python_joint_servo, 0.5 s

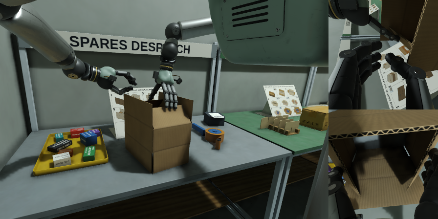R joints 92 21 -103 91 -66 8 -21, 532 -23 1072, -5 22 -97, -100 -2 5, 126, tips 0 -85 139, 23 84 141, 0 83 142, -23 83 141. L joints 74 46 -95 79 -19 48 54, 616 81 1147, 2 -95 -30, 1 30 -95, 6, tips 0 13 145, 23 -11 147, 0 -11 146, -23 -11 147. Torso joints 923. Base. Camera -122 407 1247, 79 -55 -25, -56 -83 3
right.servo_j([1.597, 0.370, -1.803, 1.582, -1.157, 0.144, -0.360])
right.gripper.move(0.126)
right.move_thumb(0.000, -0.085, 0.139)
right.move_index(0.023, 0.084, 0.141)
right.move_middle(0.000, 0.083, 0.142)
right.move_ring(-0.023, 0.083, 0.141)
left.servo_j([1.285, 0.807, -1.657, 1.381, -0.336, 0.841, 0.941])
left.gripper.move(0.006)
left.move_thumb(0.000, 0.013, 0.145)
left.move_index(0.023, -0.011, 0.147)
left.move_middle(0.000, -0.011, 0.146)
left.move_ring(-0.023, -0.011, 0.147)
torso.move(0.923)
base.move(0.000, 0.000, 0.000)

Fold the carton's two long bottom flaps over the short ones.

right.servo_j([1.510, 0.349, -1.845, 1.517, -1.088, 0.089, -0.413])
right.move_thumb(0.000, -0.084, 0.140)
right.move_index(0.023, 0.082, 0.142)
right.move_middle(0.000, 0.082, 0.142)
right.move_ring(-0.023, 0.082, 0.142)
left.servo_j([1.262, 0.784, -1.662, 1.350, -0.325, 0.845, 0.925])
left.gripper.move(0.003)
left.move_thumb(0.000, 0.010, 0.145)
left.move_index(0.023, -0.008, 0.147)
left.move_middle(0.000, -0.009, 0.146)
left.move_ring(-0.023, -0.006, 0.146)
